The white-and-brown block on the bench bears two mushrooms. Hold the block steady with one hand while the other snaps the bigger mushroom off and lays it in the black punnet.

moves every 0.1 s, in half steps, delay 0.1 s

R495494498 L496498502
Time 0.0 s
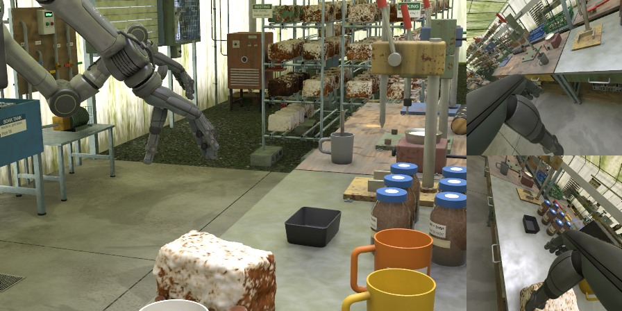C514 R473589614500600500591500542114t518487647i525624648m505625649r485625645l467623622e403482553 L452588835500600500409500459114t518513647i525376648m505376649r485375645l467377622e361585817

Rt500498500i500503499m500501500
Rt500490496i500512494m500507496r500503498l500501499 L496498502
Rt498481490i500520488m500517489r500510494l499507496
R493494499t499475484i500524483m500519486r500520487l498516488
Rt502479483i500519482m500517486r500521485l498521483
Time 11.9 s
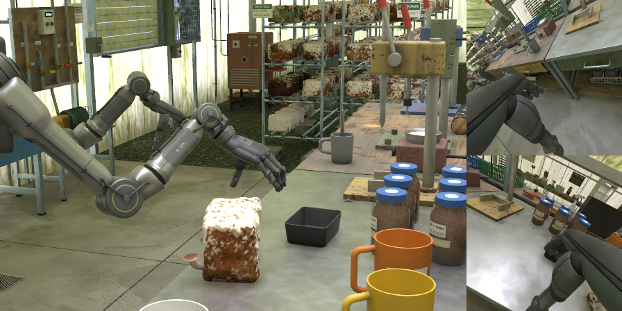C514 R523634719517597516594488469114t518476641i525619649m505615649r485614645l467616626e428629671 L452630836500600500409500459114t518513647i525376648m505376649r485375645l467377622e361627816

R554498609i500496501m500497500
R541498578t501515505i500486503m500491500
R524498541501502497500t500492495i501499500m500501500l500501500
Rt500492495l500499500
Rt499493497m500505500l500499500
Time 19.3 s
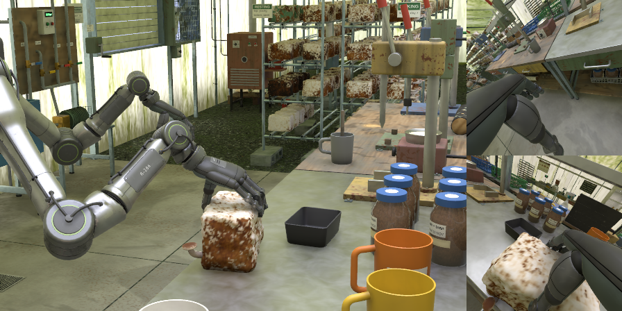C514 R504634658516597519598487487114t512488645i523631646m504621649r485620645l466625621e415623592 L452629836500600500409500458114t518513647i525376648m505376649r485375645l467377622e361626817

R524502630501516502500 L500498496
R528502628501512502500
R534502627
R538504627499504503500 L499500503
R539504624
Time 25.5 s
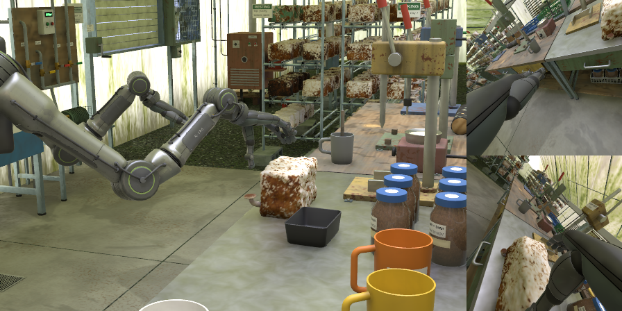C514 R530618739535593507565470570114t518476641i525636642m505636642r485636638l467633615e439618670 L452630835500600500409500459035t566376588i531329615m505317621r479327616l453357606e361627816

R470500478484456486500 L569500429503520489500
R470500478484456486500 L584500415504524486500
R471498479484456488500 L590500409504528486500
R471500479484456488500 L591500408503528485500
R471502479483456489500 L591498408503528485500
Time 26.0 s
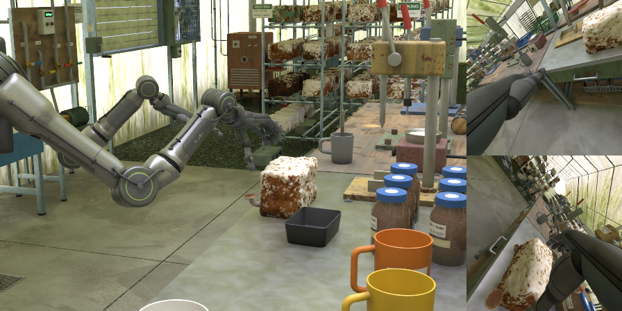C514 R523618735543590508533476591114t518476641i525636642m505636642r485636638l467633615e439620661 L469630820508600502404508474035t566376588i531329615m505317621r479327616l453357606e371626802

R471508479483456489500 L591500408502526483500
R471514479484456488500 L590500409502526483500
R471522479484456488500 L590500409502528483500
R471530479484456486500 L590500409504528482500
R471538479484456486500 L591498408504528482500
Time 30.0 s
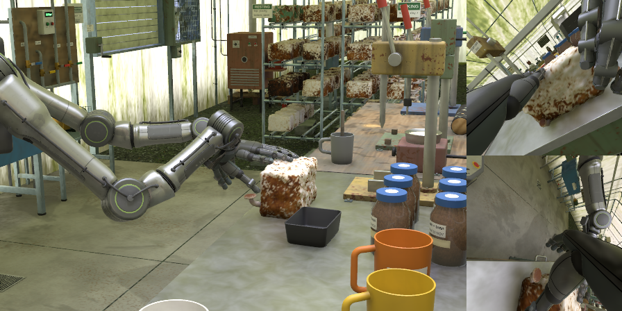C514 R509639724553582524445512582114t518479643i525630645m505631645r485632641l467628619e436625650 L526645766543590492414543527035t565376588i532329615m505317621r479329617l453353601e398604777

R519528506t500510503i500489502m500489501r500489502l500492505 Lm501507507l500499499
R517526507t500510502i500490501m500489500r500489500l500492504 Lr500502502l499498498
R515522508t500509501i500491500m500490500r500490500l500492504 Li501508509r500502502
R513520507t500505500i500491500m500490500r500490500l500493503 L488536504t501504506l499498498
R513518507t500505500i500490500m500490500r500490500l500493503 Lr500501502
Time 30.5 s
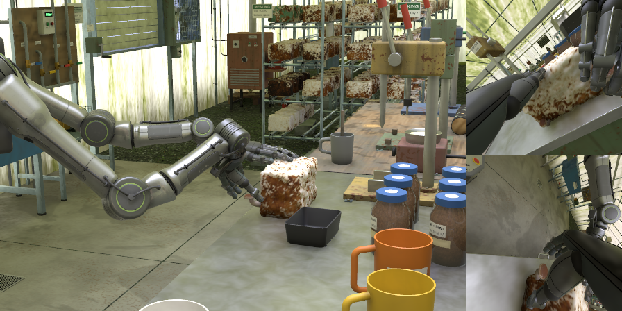C514 R513645724553582524445512582100t518496648i525613650m505614649r485614645l467615626e436624652 L526645766543590492414544527035t566376588i532329614m505318621r479328617l452354602e398603777

R513518507t500507499i500490499m500489500r500490500l500492502 Li501509509l500499498
R513518507t500509500i500490500m500489500r500490500l500491501 Lt502504506r500501501l500501500
R511518508t500510500i500490500m500489500r500489500l500491500 Lr501500500l501501501
R507514505t500511500i500495500m500495500r500495500l500495500 Lm501506507r500499499
Rt500511500i500495500m500495500r500495500l500494500 Lt503505506r501500500
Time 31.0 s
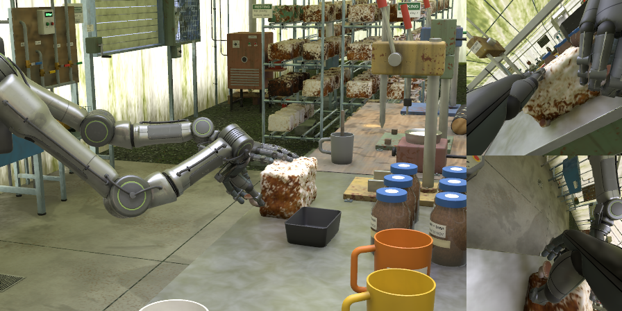C514 R515649726553582524445512582071t518507648i525596649m505596649r485598645l467601630e437624653 L526645766543590492414544527035t566376588i532329615m505318621r479328617l452353600e398603777

Rt500510500r500496500l500495500 Lt504505506r500500499
Rt501508499i500493499m500496499 Lt504506506r500499499
Rt500499500i500499500m500499500r500499500 Li501509510r500501500
Rt500500501r500499500 Lt502505506r500501501
Rt500503500i500499500m500497500r500496500l500496500
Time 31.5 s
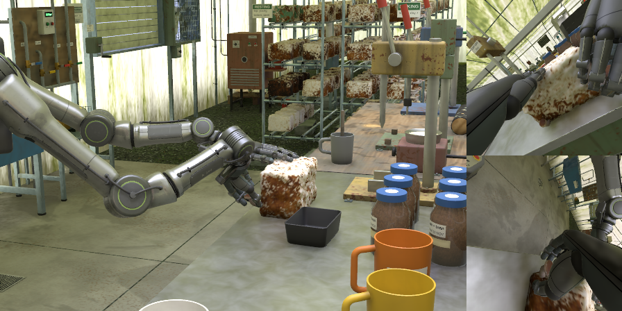C514 R516650726553582524445512582051t518521648i525589649m505590648r485592645l467594630e437624654 L526645766543590492414543527035t566376588i532329615m505317621r479327616l453354601e398603777

Ri500495500m500495500r500495500l500494500 Lt504505505
Rt500506499r500495500l500494500 Lt506506505i500509509
Rt500504500i500496500m500496500r500495500l500494500 Lt503505505m500507507
Rt500504500i500495500m500496500r500495500l500494500
Rt500503500i500495500m500496500r500495500l500495500 Li500509509
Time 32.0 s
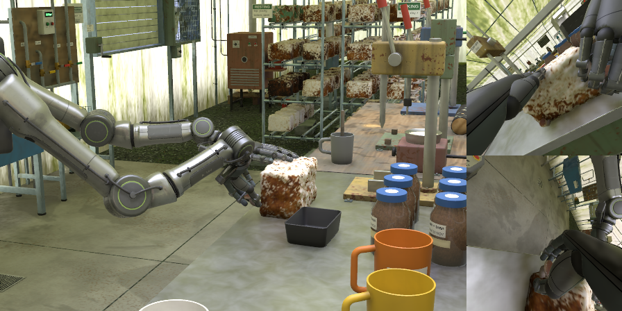C514 R516650726553582524445512582042t518525648i525585649m505586649r485585645l467587630e437624654 L526645766543590492414544527036t567377589i532329615m506317621r479328616l453354601e398603777

Rt500504500i500495500m500496500r500495500l500495500 Lt506505505
Rt500504500i500495500m500496500r500495500l500495500
Rt500504500i500495500m500496500r500495500l500495500 Lt504505505
Rt500504500i500495500m500496500r500495500l500495500 Lt501505506i500510510
Rt500504500i500495500m500496500r500495500l500495500 Lt502505506
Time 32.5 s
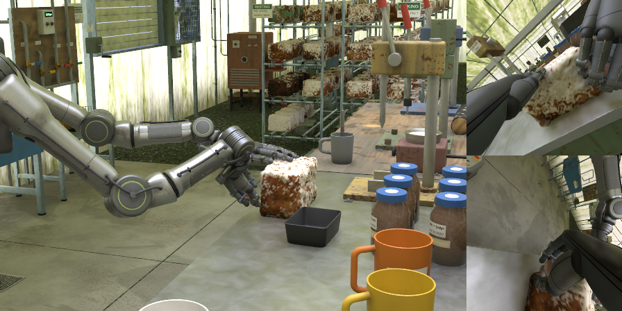C514 R516650726553582524445512582028t518531648i525576649m505578649r485576645l467577630e437624654 L526645766543590492414543527036t567377588i532329615m505317621r479327616l453354601e398603777

Rt500504500i500495500m500496500r500495500l500495500 Lt502504506
Rt499504500i500495500m500496500r500495500l500495500 Lt500503506
Rt499504500i500495500m500496500r500495500l500495500 Lt502504505
Rt500504500i500495500m500496500r500495500l500495500
Rt500505500i500495500m500496500r500495500l500495500
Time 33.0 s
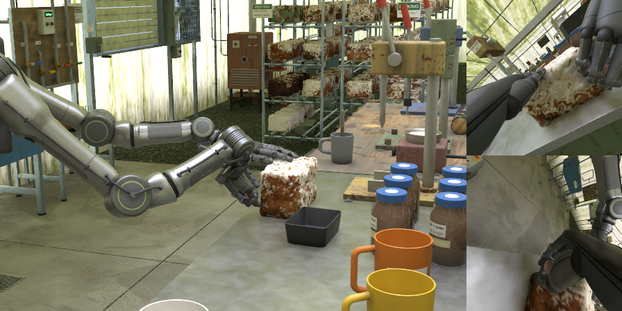C514 R516650726553582524445512582016t518537648i525569649m505572649r485569645l467570630e437624654 L526645766543590492414543527035t566376589i532329615m505318621r479328616l453354601e398603777

Rt500505500i500494500m499500500r500495500l500495500
Rt500505500i500495500m500501500r500495500 Lt502504506
Rt500506498i500497498m500497499r500498500l500499500 Lt501504506m501507508
Rt501507498i500496498 Lt502504506i500510510
R499500503498502496500t500505498i500498498m500497499
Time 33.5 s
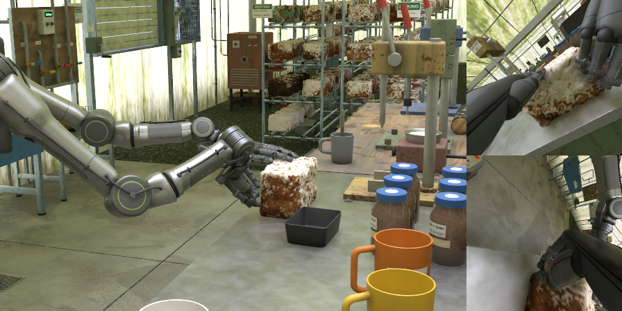C514 R516650726553582524445512582006t518542648i525562649m505571649r485562645l467564630e437624654 L526645766543590492414543527035t566376588i532329615m505317621r479328616l453354601e398603777

R496502505497506490500t500505499m500497499 Lt501505506
R493506508495512482500 Lt503505505i501510510
R490508510494516476500t500506498i500498500m500496499r500499500 Lt502506507
R487510514493518470500t501508498 Lt501505506
R487512514492520468500t501510497i500498500 Lt504505506
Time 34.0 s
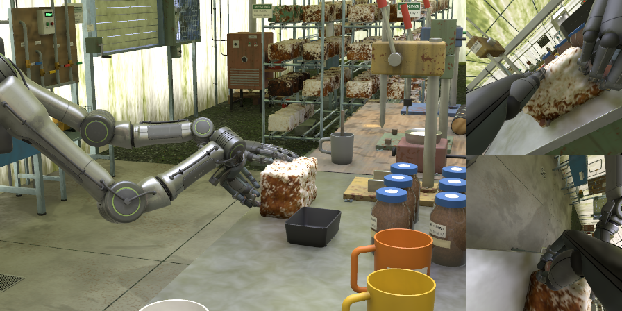C514 R516651726564575517453521586007t518541648i525560648m504570649r485561645l467564630e431629655 L526645766543590492414544527036t566377589i532329615m505318622r479328616l453354601e398603777

R485512515492520468500t501512496i500498499 Lt501504506m501506507
R489512513491522466500t500505498m501497499 Lt504505505
R489508508493518470500t499503499i499497499m501495498r500498499l500498500 Lt501505505m501506506
R486500503 Lt501504506m501507507
R480490497497506490500i500498500 Lt505505505m501507506
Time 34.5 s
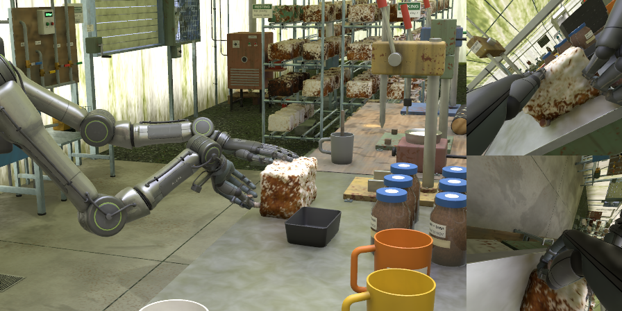C514 R514652728579561505469533589000t519548646i525558647m505568649r485561645l467563630e419637660 L526645766543590492414544527036t567378588i532329615m505318622r479328616l453354601e398603777

R476480493i500499500r500499500 Lm501506506
R476466493 Lt500504505
R477452492t499504499 Lm500506507
R481444494 Lt498503505
R486446494 Lt503504505i500510511
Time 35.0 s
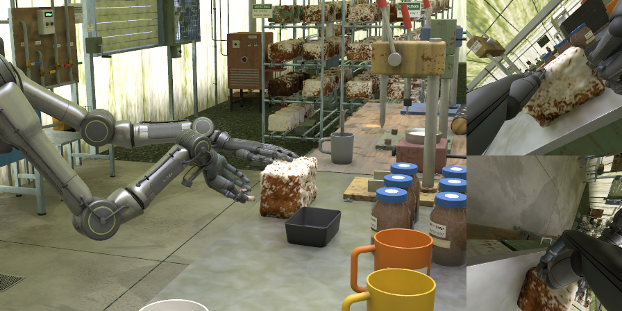C514 R509645726581559503472534590000t519547646i525558648m505568649r485560645l467562630e416639661 L526645766543590492414543527036t566377588i532329615m505318621r479328616l453354601e398603777

R490458498 Lt495502506
R496476500 Lt500503505i500510511m501506506
Lt499503505i500509510
Li501510510
Li501511511
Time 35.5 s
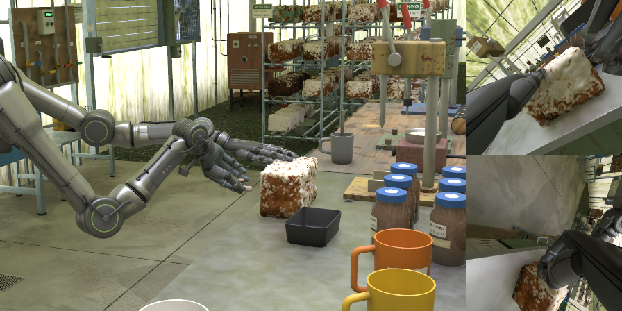C514 R508640726580559503472534590000t519547646i525558648m505568649r485560645l467562630e417638661 L526645766543590492414544527036t566377588i531329615m505318621r479328616l453354601e398603777

hold
Lt500503505i501509509
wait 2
Lt499503505
Li501510510
Lm502506507
Li502510510
Lt500503505
hold
R502498499 Lm502506506
R510480493505504504500 Lt499502505
R523456483509510509500
R539426470517516516500 Lt497502505
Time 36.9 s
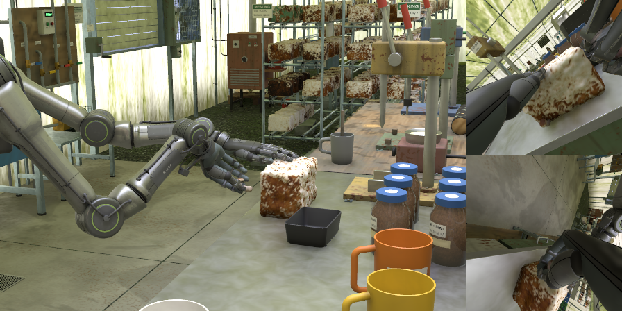C514 R508639725580560503472534590000t519547646i525558648m505568649r485560645l467562630e418638661 L526645766543590492414544527036t566377588i532329615m506318621r479328616l453354601e398603777

R551408459522522520500 Lt495502505
R559412453527524524500
R562430451528526526500t498503499i500498499r500498499 Lt494501505m501506507
R564458450528526526500 Lt495501505
R566476449528526526500 Lt495501505
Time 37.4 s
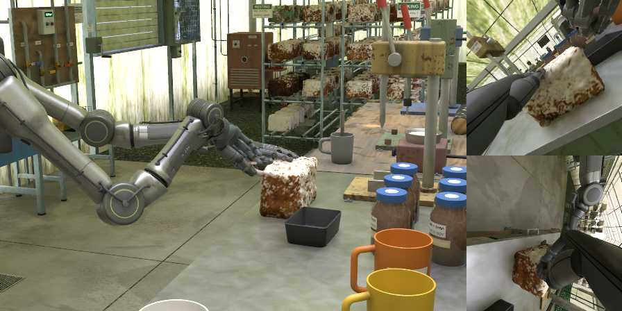C514 R517624717571570502482516597000t518547646i525558648m505568649r485560645l467562630e434626649 L526645766543590492414544527035t565376588i532329615m505317621r479328616l453354601e398603777

R565488447528526526500 Lt494501505
R565494447528528526500 Lt495502505
R565496447529528525500 Li502511511
R565496447529528525500 Lt495501505
R565498447529526525500 Lt497502505
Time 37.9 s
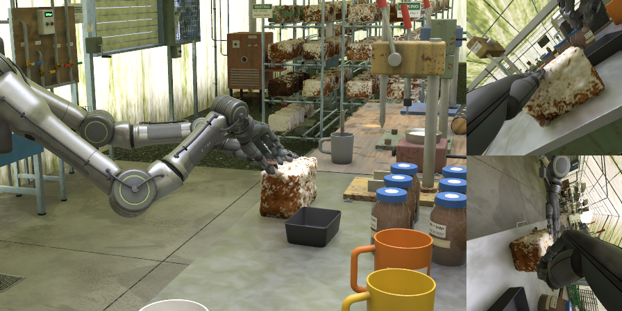C514 R531621705556583505502492600000t518547646i525557647m505567648r485559644l467562630e444615635 L526645766543590492414544527035t565376588i531329615m505317621r479328616l453354601e397604777

R565500447528526526500 Lt496502505
R565510447528526526500 Lm502506506
R565524447528528526500 Lt494501505
R564550445528528523500
R562576446527528524500
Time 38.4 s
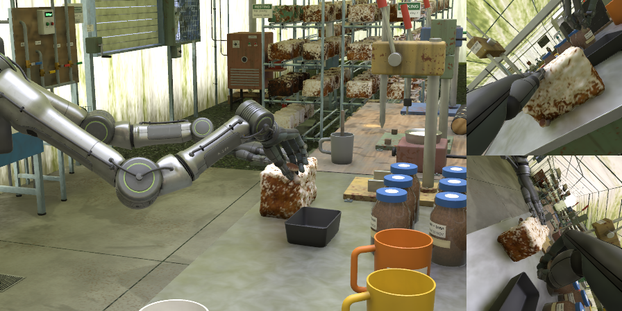C514 R543623696542590513522476595000t518547646i525557647m505567648r485559644l467562630e448608629 L526645766543590492414544527035t565376588i531329615m505317621r479328616l453354601e397604777

R554584453525524521500 Lt495501505
R545578462518520517500
R528554476512514510500 Lt496502505
Lm503506507
Lt497502505i503512511
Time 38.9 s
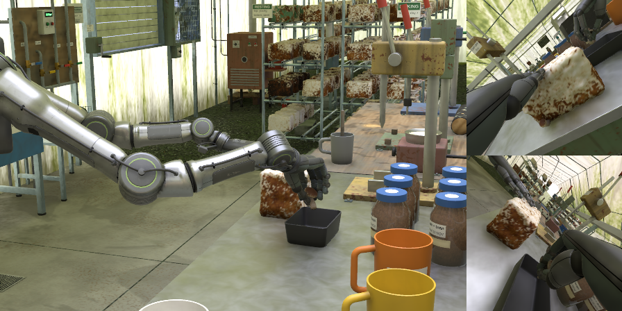C514 R554638686531592523541466584000t518547646i525557647m505567648r485559644l467562630e449606628 L526645766543590492414544527035t565376588i531329615m505317621r479328616l453354601e397604777

hold
hold
Li502512512m502506506
R501500502
R500508500500498500500
R496528497500494500500
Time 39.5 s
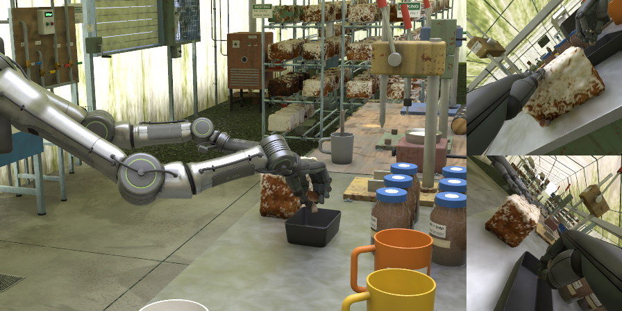C514 R554639686531592522542466584000t518547646i525557647m505567648r485559644l467562630e449606628 L526645766543590492414544527034t565376589i532329615m506318621r479328616l453354601e397604777

R494546497500492500500 Lt498503504
R495556496
R497554499
R498548501 Lt500503505
R498540501 Lm501506506
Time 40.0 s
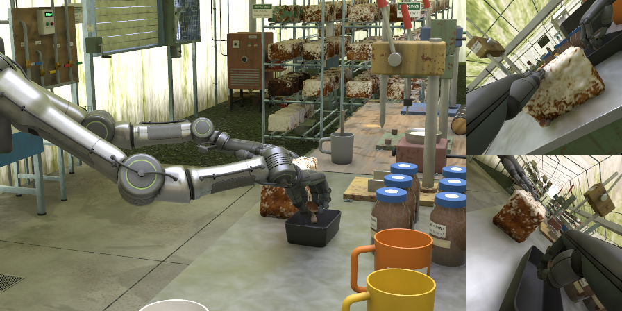C514 R553647685530592524539465585000t518547646i525557647m505567648r485559644l467562630e449607630 L526645766543590492414544527035t565377588i532329615m506317621r479328616l453354601e397604777

R498534501
R498526501 Lt498502505i501512513
hold
Lt497502505m501506507
Lt495501505i501510511
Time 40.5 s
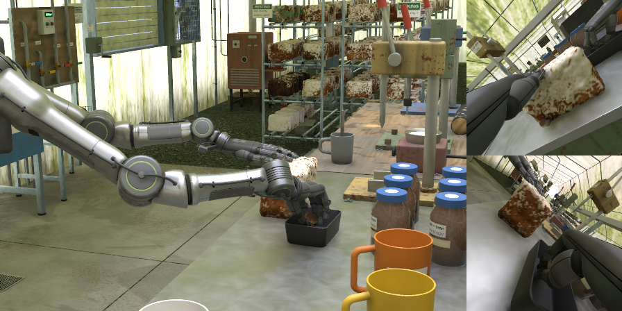C514 R553654685530592524539465585000t518547646i525557647m505567648r485559644l467562630e448608632 L526645766543590492414544527035t564376589i532329615m506318621r479328616l453354601e397604777

Li501511511
Lt496502504i501512512
Rt499503500i500499500r501498499 Lt498502504m501506506
Rt500501500i500499500m500499500r500499500 Li501511511
Rt500500499i500500499m500501500r500501500 Li502511510
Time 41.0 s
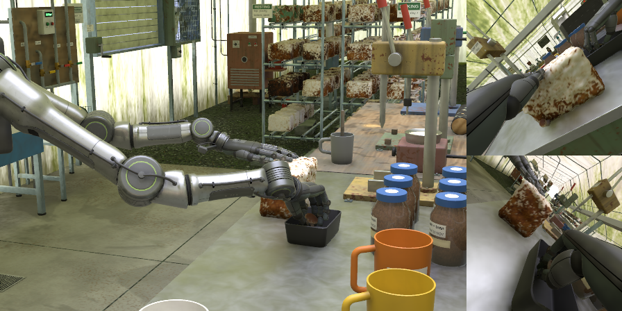C514 R553654685530592524539465585000t518547647i525558648m505567648r485559644l467562630e448608632 L526645766544590492414544527035t563376589i532329615m505318621r479328616l453354601e397604777

Rt500500499i500501500l500501500 Lt496501504
Rt500499500m500501500r500501500l500502500 Li501512511
Ri500502500m500501500r500501500l500502500 Lt497502504
Rt500497500i500503500m500503500r500503500l500503500
Rt500493501i500510501m500506500r500509500l499508500 Lt496502504i502512512
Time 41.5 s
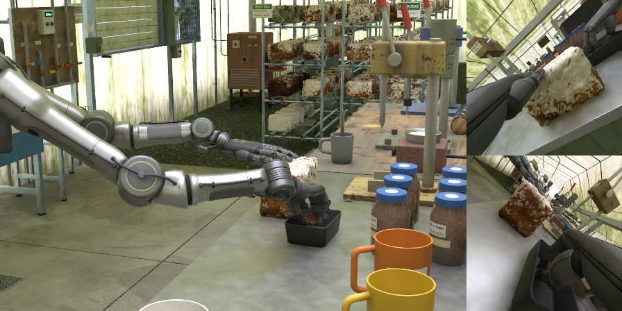C514 R553654685530592524539465585001t518545647i525559647m505569649r485561645l467564630e448608632 L526645766543590492414544527034t563375588i532329615m505318621r479328616l453354601e397604777

Rt500488501i500517501m500509500r501510499l500514500 Lt497502504m501506507
Rt500486501i500518501m500511500r501514500l500513500 Lt498502504
Rt500486500i500516501m500512500r500517501l500514500 Lt499502504
Rt500487500i500513501m500511500r500517501l500514500 Lt500502504i502513513
Rt500490500i500510500m500509500r500513500l501513500
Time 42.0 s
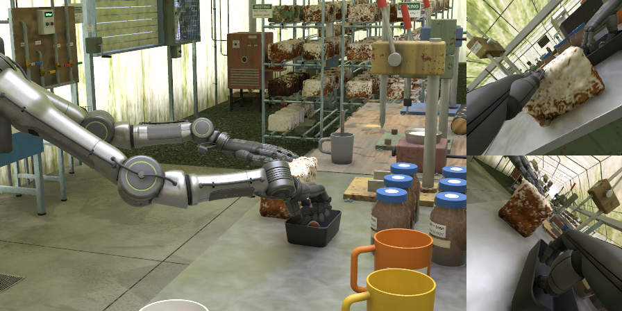C514 R553654685530592524539465585039t518527648i525582649m505585649r485582645l467583630e448608632 L526645766543590492414544527035t563376588i532329615m505317621r479328616l453354601e397604777

Rt500495500i500506500m500504500 Lt498502504
Rl500503500 Lt497502504
Li501513513
L489534506t499502504
R499498503 L491520505
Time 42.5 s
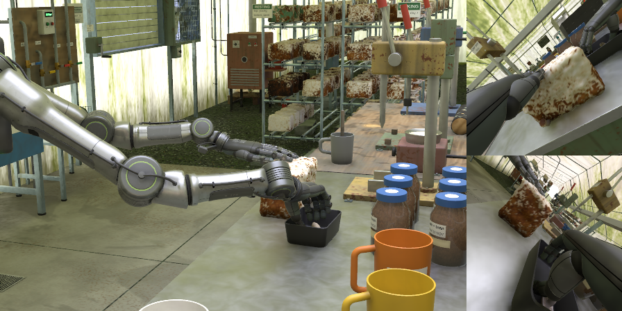C514 R553654685530592524539465585052t518520648i525590649m505591649r485591645l467594630e448608632 L526645766544590492414544527035t563376588i532329615m505317621r479328616l453354601e397604777

R499494503 L491504505
R499484503 L491480505
R498472501 L490458503
R496452500 L487436505506500511500m501504504
R496432500 L481422508t502498498i500509508m500501501
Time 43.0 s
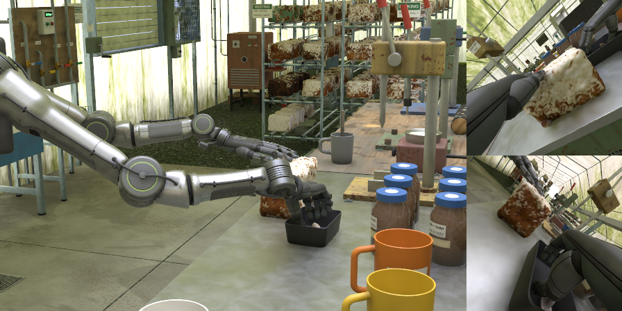C514 R554653685530592524539466586052t518520648i525590649m505591649r485591645l467594630e448608631 L526642766540591494413541528032t563378592i533334620m506321626r479328616l453354601e397604777

R495416498 L462422518502496504500t503498497i500501500m499496495
R496410500 L444432530501494502500t503499497i499492493m499495494
R494428501 L421448542501490502500i499490490
R496454502 L405456551501488502500t499499499i499491491m500498498
L392462558501488502500t501500500
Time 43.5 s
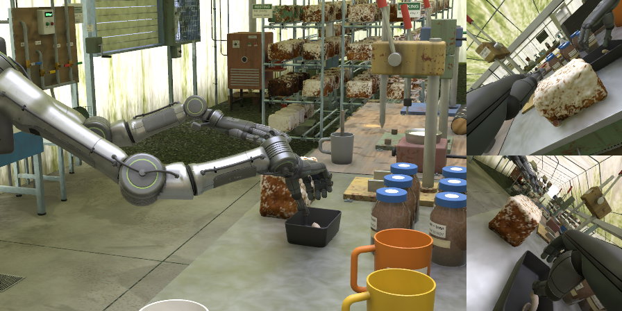C514 R553637685530592523539466586052t518520648i525590649m505591649r485591645l467594630e449605627 L516628771538592497411538525033t566376589i532333619m505318622r479328616l453354601e391613778

L387466560500488500500t501500500
L385466561498488501500t501501500
L385468561499486503500t498499500
L392470558499488503500t499500500
L407474550501490502500
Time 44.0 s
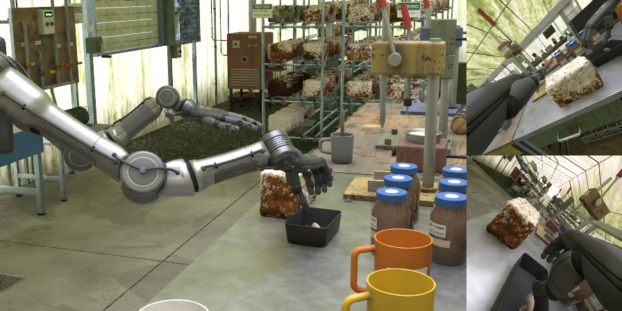C514 R553635685530592524539466586052t518520648i525590649m505591649r485591645l467594630e450604627 L494621784539592500409538517035t566376589i532330616m505318621r479328616l453354601e378626782

L435480535501494502500
L463488520
L484496508499498503500
hold
hold
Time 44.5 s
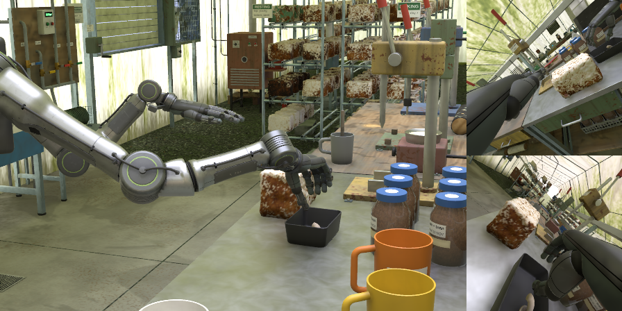C514 R553636685530592524539466586052t518520648i525590649m505591649r485591645l467594630e450604627 L484618790538592502408538513035t566376589i532330616m505318621r479328616l453354601e374629784

hold
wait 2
R496496500 L496496502
R493494499
L494496501
L496496500
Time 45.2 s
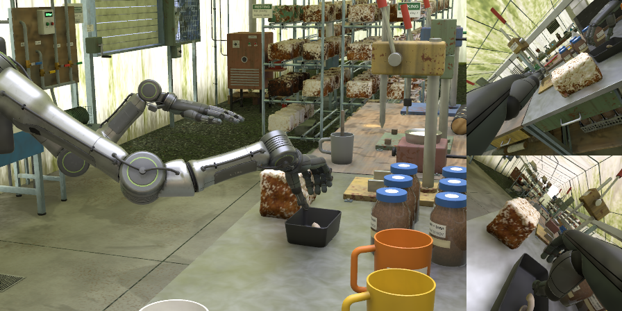C514 R553635685530592524539466585052t518520648i525590649m505591649r485591645l467594630e449605626 L484618790538593502408537513035t566376589i532330616m505318621r479328616l453354601e374629785

hold
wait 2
R495482516502508504500t500497500i500503500m500503500r500503500l500503500
R493466533503518505500t500494500i500507500m500506500r500506500l500506500
R490446553506528508500t500491500i500510500m500509500r500509500l501506500
R490434566507536510500t500490500i500511500m500510500r500510500l500509500
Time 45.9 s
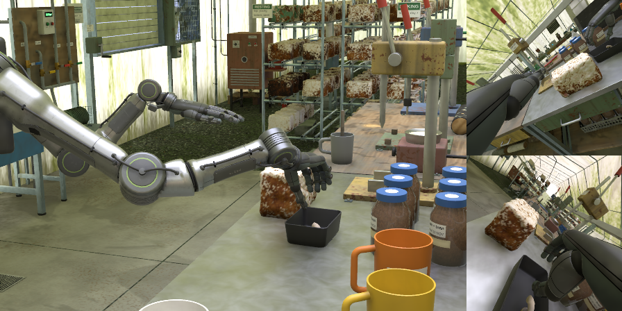C514 R553634687529593523542466584058t518518648i525593649m505594649r485594645l467597630e449605627 L484617790538593502408537513035t566376589i532330616m505318621r479328616l453354601e374629785

R489426574508540511500t500489500i500511500m500511500r500511500l501507500
R490426578509544513500t500489500i500510500m500511500r500511500l500507498
R489438576509544513500t500489500i500510500m500511500r500511500l500510496
R489452576509544513500t500489500i500510500m500511500r500510500
R489468576508544511500t500489500i500510500m500510500r500510500
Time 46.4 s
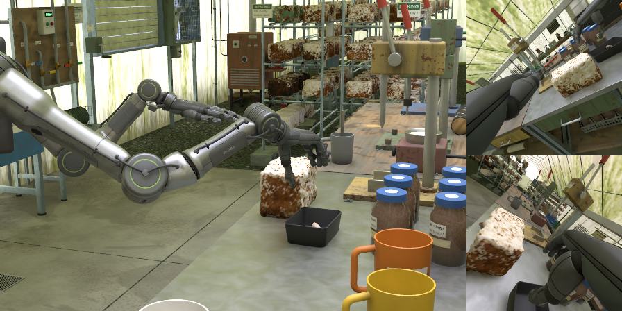C514 R551620703527594520569466564097t518499648i525613649m505613649r485614645l468610628e450608639 L483618790538593502408537513035t566376589i532330616m505318621r479328616l453354601e374629785

R490480578508544511500t500490499i500510499m500510500r500510500l500508497
R490490578508544514500t500490497i500509497m500510498r500511498l499514492
R490492578509542513500t500489495i500510495m500511496r500511495
R489494576509542513500t500488494i500511493m500511494r500510494l499513492
R489496576508544511500t499490494i500514491m500511493r500509494l499512492
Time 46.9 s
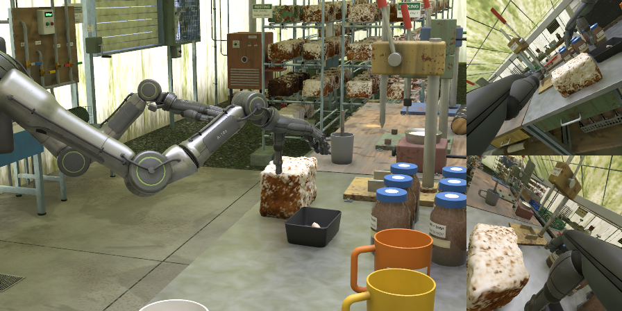C514 R550617717524595519587470540114t518483645i525625648m505628647r485629643l467625621e449609654 L484617790538593502408537513035t566376589i532330616m505318621r479328616l453354601e374629784

R489496576507544512500t500490493i500512490m500511492r500509493l500511491
R490496578507544512500t499489494i500512491m500511492r500509493l499509492
R490498578507542512500t499490492i500511491m500510491r500509493
R489498576507542512500t500489490i500510491m500510491r500509492l498508492
R489498576507542512500r500509492l498506494
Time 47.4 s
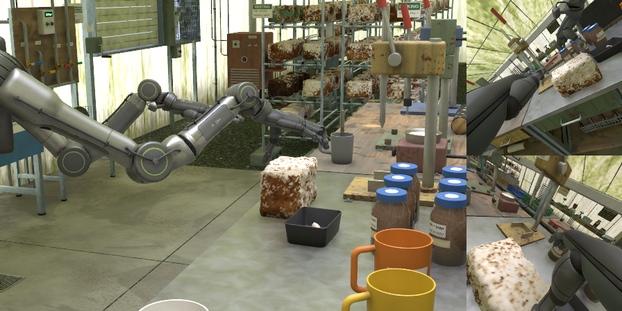C514 R548616732521596518597477509114t517465635i525646634m505646634r485644632l466641608e448606674 L483617790538593502408537513035t566376589i532330616m505318621r479328616l453354601e374629784

R489496574507542512500t501497496l498505494
R490496566506538511500l499503496
R491496555505532509500
R491498534503520505500
L497498499
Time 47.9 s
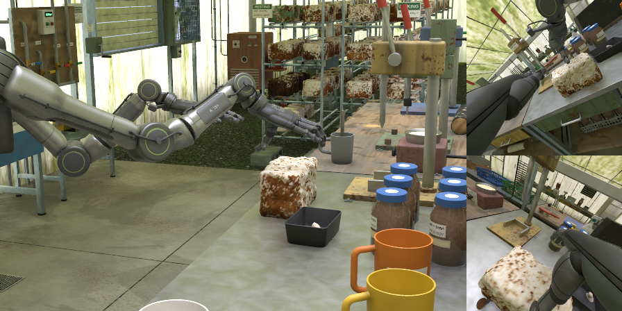C514 R546617748517597517597487478114t518459627i525652628m505653628r485653624l464648600e447595693 L483618790538593502408537513035t566376589i532330616m505318621r479328616l453354601e374629784

hold
hold
hold
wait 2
R499498498
hold
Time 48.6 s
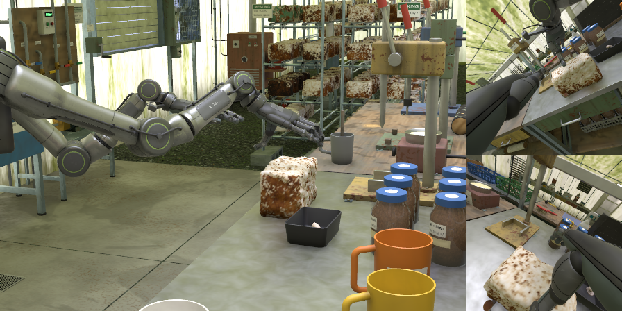C514 R546617749517597517596488476114t518459627i525652628m505653628r485653624l464648600e446594694 L483618790538593502408537513035t566376589i532330616m505318621r479328616l453354601e374629784

hold
hold
hold
R497526499t500504503i500497503m500496504r500496503l500499501
R497554499502498499500t500506508i500493507m500492507r500493507l501496505
R496574500t500510509i500490509m500490509r500490509l502494508
